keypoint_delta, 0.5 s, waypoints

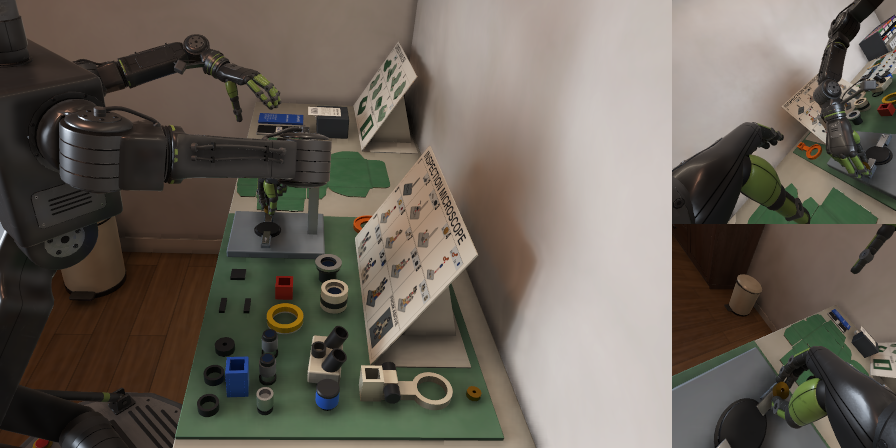R -126 720 1182, 0 100 0, -43 0 90, 18, tips 16 31 123, 23 64 124, 6 65 124, -10 40 63, -21 40 57. L -177 522 1330, 44 86 -24, -76 50 40, 96, tips 15 12 123, 21 -106 124, 4 -106 125, -13 -107 122, -28 -104 102. Base. Camera 778, 3 54 84, 100 -6 0

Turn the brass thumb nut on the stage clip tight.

R500499502488501511514501488t500517495i499492498m500492497r500501495l500500496 L500500500499500501500501501 B500500500
